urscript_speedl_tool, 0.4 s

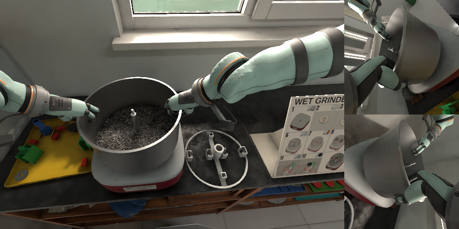R 25 331 290, 3 93 36, -100 0 8, 10, tips 13 28 104, 17 49 105, 3 52 105. L -236 331 266, -9 93 35, -97 1 -26, 9, tips 12 -28 104, 18 -48 104, 3 -51 105. Base. Camera 559, 1 75 66, 100 -1 0

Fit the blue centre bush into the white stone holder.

speedl(in_tool([-0.043, -0.007, -0.109, 0.00, 0.01, 0.00]), a=5) # right
rq_move(98) # right
set_thumb([-0.001, -0.033, 0.000]) # right
set_index([0.000, 0.038, 0.002]) # right
set_middle([0.000, 0.034, 0.000]) # right
speedl(in_tool([-0.051, 0.008, -0.116, -0.02, 0.01, -0.04]), a=5) # left
rq_move(139) # left
set_thumb([0.001, 0.018, 0.001]) # left
set_index([0.000, -0.022, 0.002]) # left
set_middle([0.000, -0.018, 0.002]) # left
set_base([0.000, 0.000, 0.000])
